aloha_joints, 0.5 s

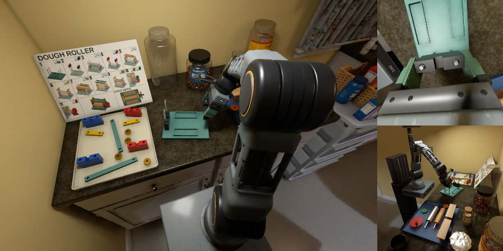R joints 24 10 112 28 64 -110, 442 -87 127, 13 40 -91, 95 -32 -1, 76. Torso joints 520. Base. Camera 12 142 602, 59 -20 -78, -32 -95 0
[0.427, 0.169, 1.963, 0.490, 1.114, -1.912, 0.81, 0.520, 0.000, 0.000, 0.000]

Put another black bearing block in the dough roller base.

[0.428, 0.278, 2.044, 0.545, 0.948, -2.022, 0.70, 0.520, 0.000, 0.000, 0.000]
